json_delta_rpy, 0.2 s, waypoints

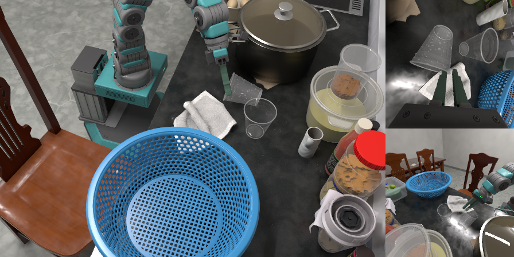R 527 -308 870, 40 -40 -83, 28 -80 53, 12. Camera 633 -1111 1778, -15 56 -81, 96 29 2

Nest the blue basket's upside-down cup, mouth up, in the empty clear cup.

{"arm": {"position": {"x": 0.9, "y": 0.2, "z": 0.1}, "grip": 0.12}}
